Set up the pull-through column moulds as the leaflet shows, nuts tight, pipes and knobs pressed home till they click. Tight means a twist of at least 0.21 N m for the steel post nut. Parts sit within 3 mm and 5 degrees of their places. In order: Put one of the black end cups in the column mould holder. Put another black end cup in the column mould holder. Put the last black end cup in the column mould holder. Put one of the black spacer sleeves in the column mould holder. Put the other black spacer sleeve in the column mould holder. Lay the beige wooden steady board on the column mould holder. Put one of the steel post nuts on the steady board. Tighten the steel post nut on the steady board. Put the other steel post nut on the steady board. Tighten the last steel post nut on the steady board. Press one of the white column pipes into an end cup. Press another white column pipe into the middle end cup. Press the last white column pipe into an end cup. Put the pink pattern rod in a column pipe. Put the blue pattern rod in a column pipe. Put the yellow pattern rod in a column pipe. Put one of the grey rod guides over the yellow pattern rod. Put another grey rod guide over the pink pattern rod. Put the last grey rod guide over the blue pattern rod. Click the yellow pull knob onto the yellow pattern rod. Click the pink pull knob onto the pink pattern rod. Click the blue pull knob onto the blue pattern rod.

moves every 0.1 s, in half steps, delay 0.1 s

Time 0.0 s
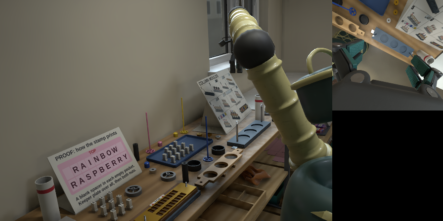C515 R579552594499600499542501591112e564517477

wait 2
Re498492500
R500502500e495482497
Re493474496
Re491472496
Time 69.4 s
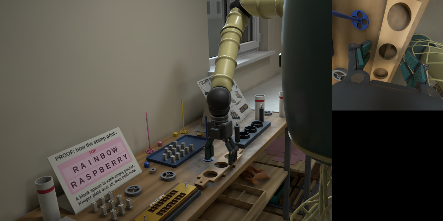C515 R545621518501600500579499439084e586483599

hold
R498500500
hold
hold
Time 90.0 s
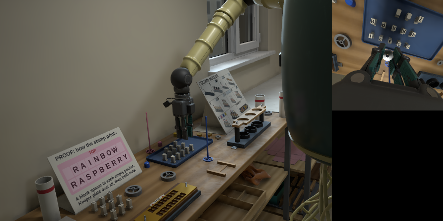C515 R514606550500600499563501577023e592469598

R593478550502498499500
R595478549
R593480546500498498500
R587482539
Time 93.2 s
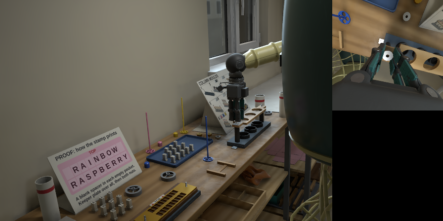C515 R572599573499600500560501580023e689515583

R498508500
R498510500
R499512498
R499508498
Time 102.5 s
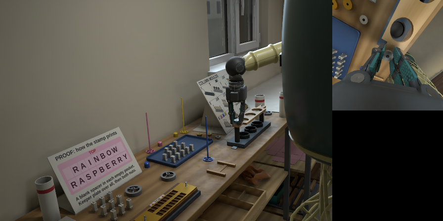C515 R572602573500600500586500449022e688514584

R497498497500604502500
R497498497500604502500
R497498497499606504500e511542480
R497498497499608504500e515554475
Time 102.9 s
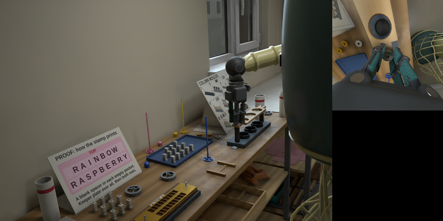C515 R572602573500600500525500403022e689519582

R497498497499610504500
R497498497499610504500e511558472
R497498497500610502500e510568468
R497498497498610501500
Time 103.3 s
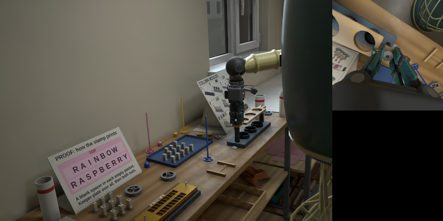C515 R572602573500600500447500415022e692530577

R497498497499610504500e506574460
R497498497499612504500
R499498498499610504500e500586451
R499498498497610503500
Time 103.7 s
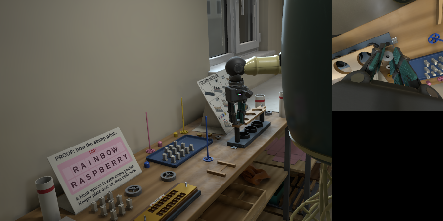C515 R572602573500600500402500482022e692545569

R499500498497610503500e489592444
R497500497500610502500
R497500495500610502500e478592439
R499500496499612504500
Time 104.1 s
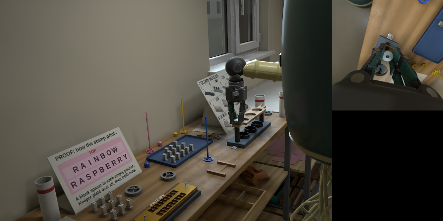C515 R572602573500600500419500559022e690563559

R499500496500586502500e475576444
R499500496500542502500
hold
hold
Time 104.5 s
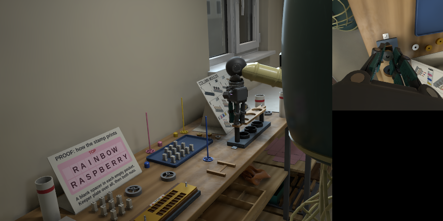C515 R572602573499600500458500591022e685577549

R499500496500500502511
hold
hold
hold
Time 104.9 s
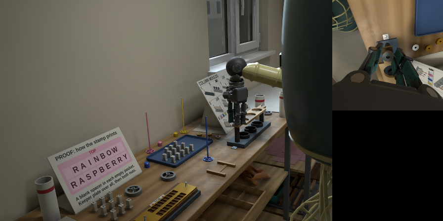C515 R572602573498600500458499591033e685578548

R500498500500492500500
R500498500500454498500
R500498500500414498500e526430552
R500500500502396500500
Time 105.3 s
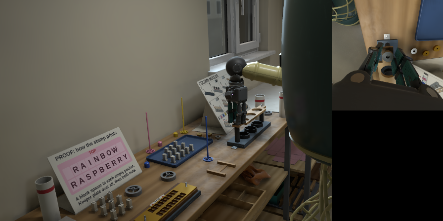C515 R572602573499600500438500579033e687574551

R500500500502394500500e524416553
R500498500500392500500e516416551
R498498500500392500500e512418549
R498498500500392500500e510420544
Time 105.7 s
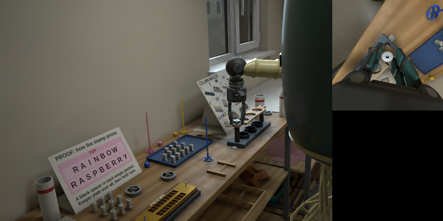C515 R572602573499600500401499510033e692556563

R500498498500392500500
R500498498502392500500e501428535
R500498500502394500500e498438531
R500498500500394500500e493440529
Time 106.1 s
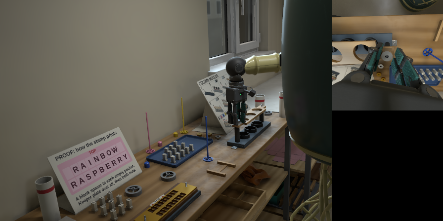C515 R572602573499600500424499435033e693538572

R498498500500394500500
R498498500502392500500e492448523
R500498498502392499500
R500498498502392499500e492462516
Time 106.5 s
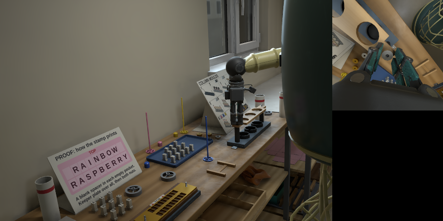C515 R572602573499600500494500400033e691526579

R500500500500394498500
R500500500500394500500
R500498500502392500500e494472509
R500498498502394499500
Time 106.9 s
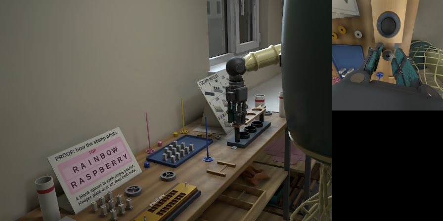C515 R572602573499600500560500420034e689517582

R499498498502396499500e494480509
R498498500500398498500
R500500500500398498500
R500500500502398500500
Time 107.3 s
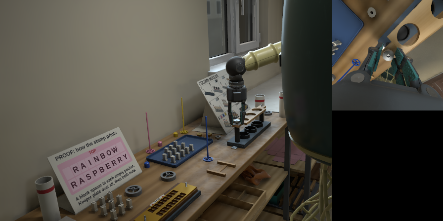C515 R572602573499600500600501495033e688512584

R500500498502398500500
R500498498502398499500
R498498500502398499500e495490505
R498498500500424498500
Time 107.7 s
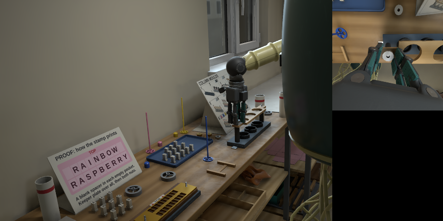C515 R572602573499600500575501566033e687509585

R500498500500466500500
hold
R500500498500500500478
hold
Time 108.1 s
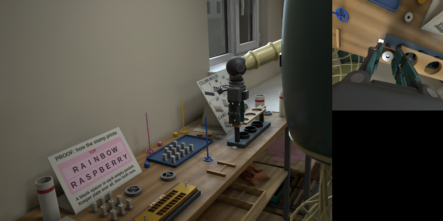C515 R572602573498600500557501582033e687508585

hold
hold
hold
R499500498500528500500
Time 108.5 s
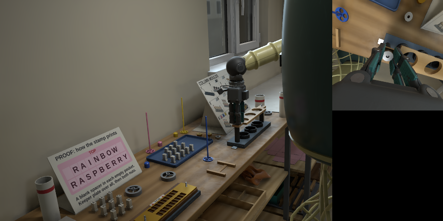C515 R572602573499600500557501582023e687508585

R499500498500568500500
R499500498498594501500
R499500498498604501500
R497500497498604501500e505516495
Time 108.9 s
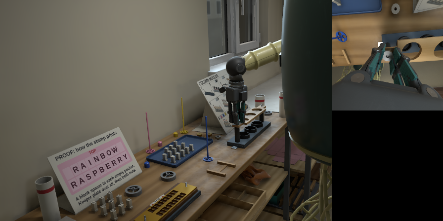C515 R572602573499600500590501544023e687509585

R497500497498604501500
R497500497500604502500
R497500497499604504500e511526488
R497500497499604504500
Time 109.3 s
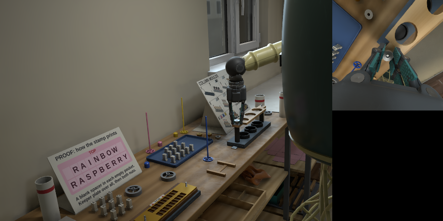C515 R572602573500600500595500468023e687512584

R497500497499606504500
R497500497499608504500e512534485
R497500497499608504500
R497500497499608504500
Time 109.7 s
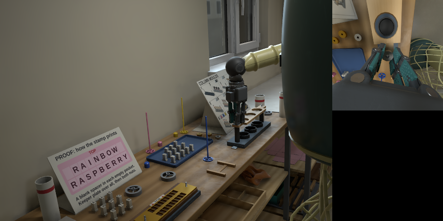C515 R572602573500600500545500410023e689517582

R497500497499608504500e514546479
R497500497499608504500
R497500497499610504500e511556474
R497500497498610501500e509564471
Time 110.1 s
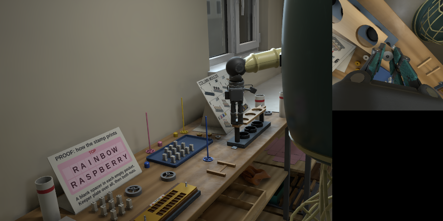C515 R572602573500600500467500406023e691526579

R497500497497608503500
R497500497499608504500e507572463
R497500497499610504500
R497500497497610503500e501582455
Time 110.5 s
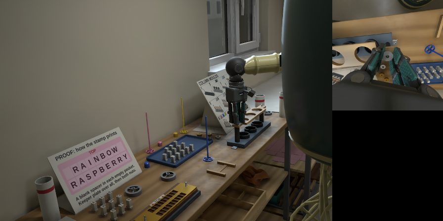C515 R572602573500600500414500450023e692539573

R497500497497608503500e498586450
R499500498500608502500e493588447
R499500498500610502500
R499500498500610502500e484588442
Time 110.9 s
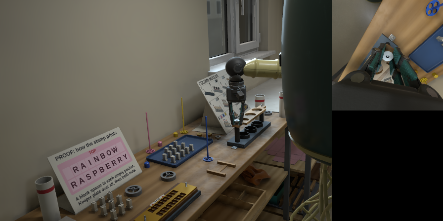C515 R572602573500600500407500537023e691556563

R499500496499608504500
R499500496499594504500e477580443
R499500496500556502500
hold
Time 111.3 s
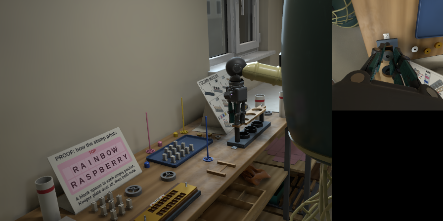C515 R572602573499600500455500589023e687573552

hold
R499500496500500502511
hold
hold
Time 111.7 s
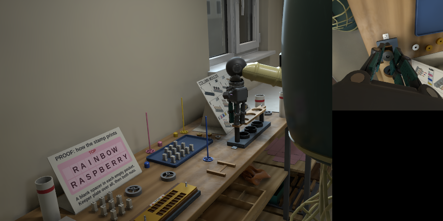C515 R572602573499600500458500591025e686575550

hold
R498500500500498500500
R498498500500468500500
R500498500500426500500e520440542
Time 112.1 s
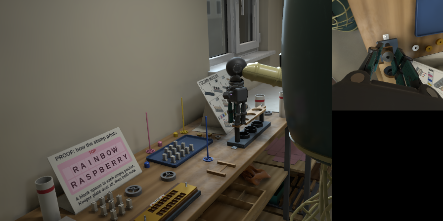C515 R572602573498600500455500589034e687575550

R502498500502400499500e524420553
R500500500502392499500
R498498500500390500500e518414552
R500498500500392500500
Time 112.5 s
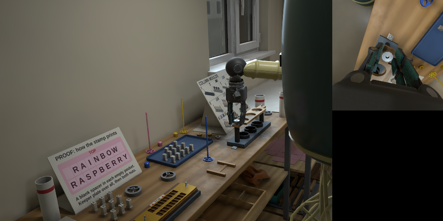C515 R572602573499600500406499535034e691559561

R500498500500394500500e508424541
R500498498500394500500
R500498498500394500500e501432535
R500498500502392500500
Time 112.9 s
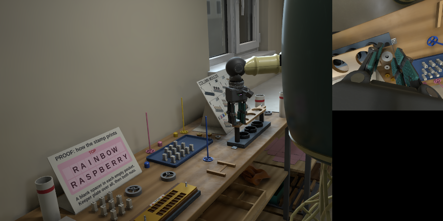C515 R572602573499600500409499458034e692542571

R498498500502392500500e495440528
R498498500502394500500
R500500500500392498500e494450523
R500500498500392498500
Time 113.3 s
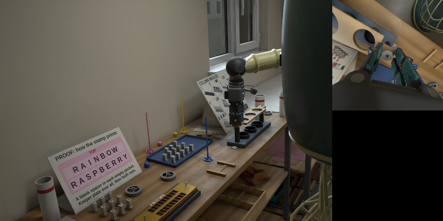C515 R572602573499600500468500405034e691528578

R498498500500392500500
R500498500502394500500e493464513
R500498500502394499500
R500498498502394499500e493474511
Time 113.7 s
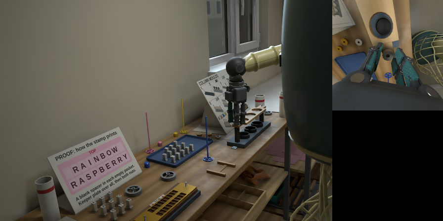C515 R572602573499600500546501411034e690518582

R499498498500394498500
R500500498500396498500
R500498500502396500500
R500500500502398500500e498490501
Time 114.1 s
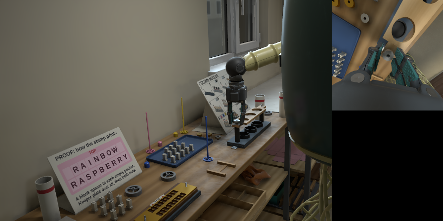C515 R572602573499600500595501470034e688513584

R500498498502398499500
R498498500502398499500
R498500500500398498500
R500500500500398498500
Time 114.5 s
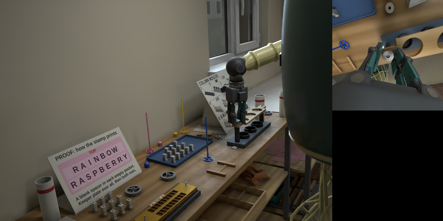C515 R572602573499600500589501545034e687509585

R500500498502414499500
R500498498502452500500
hold
hold
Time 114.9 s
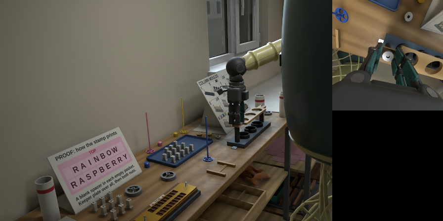C515 R572602573499600500557501582034e686507586

R498498500500500500478
hold
hold
hold
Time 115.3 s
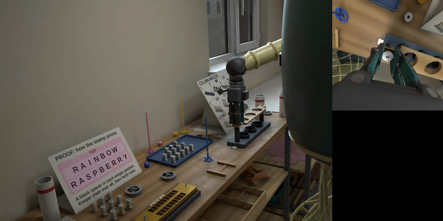C515 R572602573499600500557501582025e687507586

R499500498500516500500e500510498
R499500498498556500500
R499500498498588501500
R499500498498602501500
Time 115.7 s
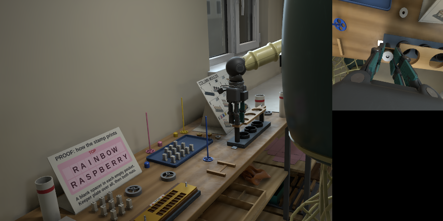C515 R572602573499600500577501564025e687509585

R499500496498604501500
R499500496500604502500
R499500496500604502500
R497500495497604503500e513524489
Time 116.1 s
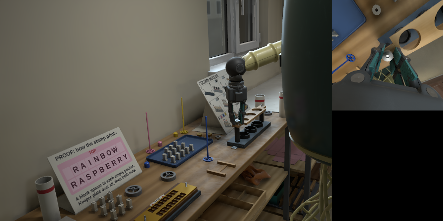C515 R572602573500600501600500493025e687510585

R497500495497604503500
R497500495499606504500
R497500495500608502500e509532488
R497500497497608503500
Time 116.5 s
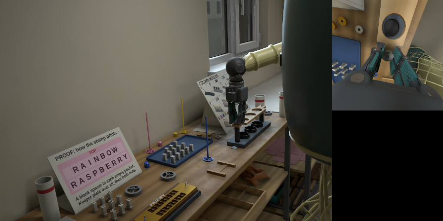C515 R572602573500600500567500425025e688514583

R497500497497610503500
R497500497500610502500
R497500497500610502500e506540483
R495500497500608502500
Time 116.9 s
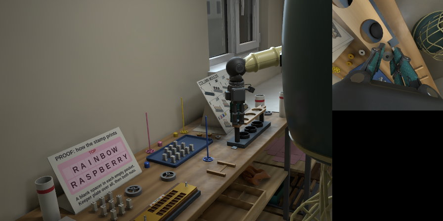C515 R572602573500600500492500400025e690521580

R497500497499608504500e509558473
R497500497499610504500e513568466
R497500497497610503500
R496500499497610503500e505574462
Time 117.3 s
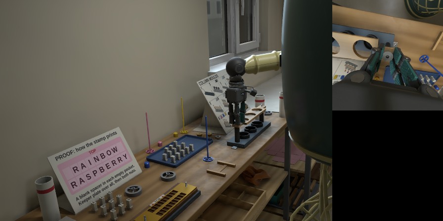C515 R572602573500600500430500429025e692533575

R496500499497610503500
R496500499499610504500e502584453
R496500499499610504500
R499500498500608502500e493588447
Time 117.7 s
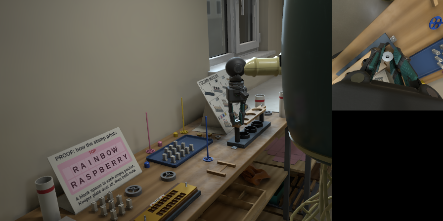C515 R572602573500600500401500512025e692548568

R499500498500610502500
R499500498500610502500e482592440
R499500498500604502500
R499500498500568502500
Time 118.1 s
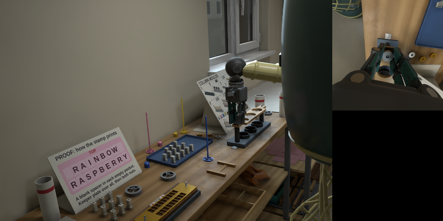C515 R572602573500600500440500580025e689566557

R499500498500526502500
hold
hold
R501500496500500502510
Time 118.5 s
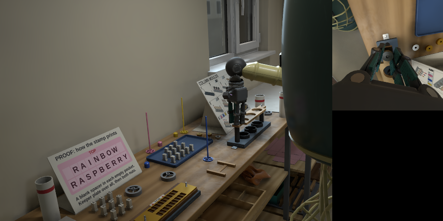C515 R572602573499600500457500590025e687573552

R501500496500500502509
hold
hold
R498500500500480500500
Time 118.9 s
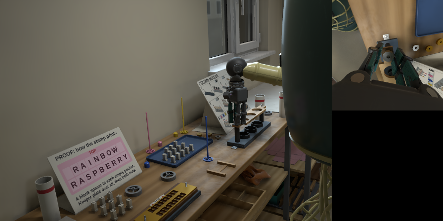C515 R572602573498600500457500590034e688573552

R498498500502438499500e514452534
R500498500502406499500
R500498500500394500500e522416553
R500500500500392500500
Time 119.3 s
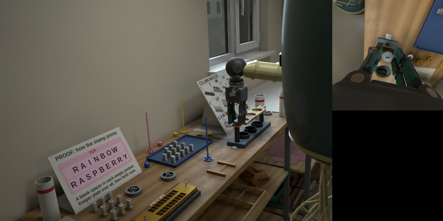C515 R572602573499600500419499559034e690563558

R500498500500392500500e511420546
R500498500502394500500
R498498500502392500500e505428538
R500498498500392500500
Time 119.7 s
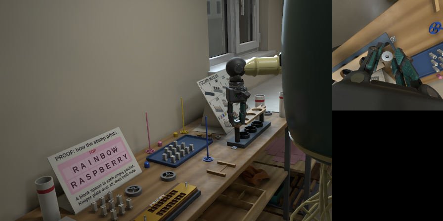C515 R572602573499600500402499482034e693545569

R500498498500392500500e498432532
R500498500500394500500e495440528
R500498500502394499500e492446525
R500498500502392499500
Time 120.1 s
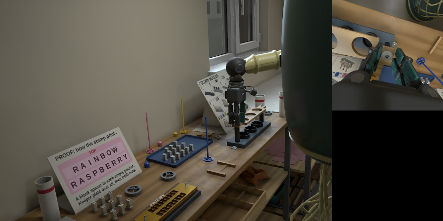C515 R572602573499600500445499417034e692531576

R498500500500392500500e491454520
R498500500500392500500
R500498500502394500500e493468513
R500498498502392499500
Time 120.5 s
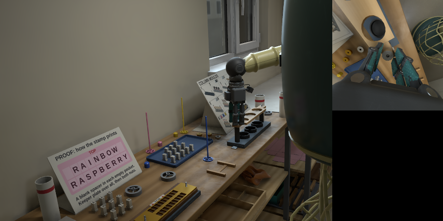C515 R572602573499600500522500402034e690520581

R500498498502392499500e491474510
R498498500502394499500
R500500498500396498500
R500500498500398498500
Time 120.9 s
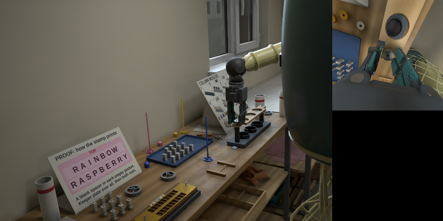C515 R572602573499600500585501448034e688514584

R500498500500398500500e500490502
R498498500502398500500
R500500498502398499500
R500500498502398499500
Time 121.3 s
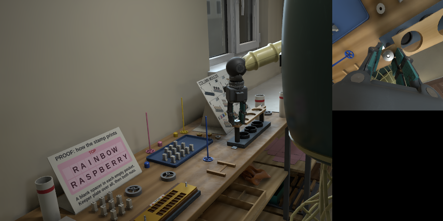C515 R572602573498600500598501522034e687510585

R498498500502398499500
R500498500502406499500
R500498500500440500500
R500500498500478500500
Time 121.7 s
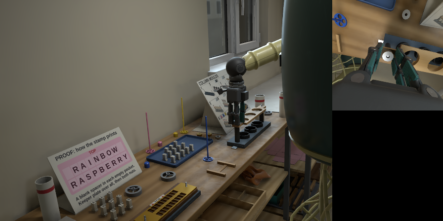C515 R572602573499600500560501580034e686507586

hold
R499498498500500500478
R498498500
hold
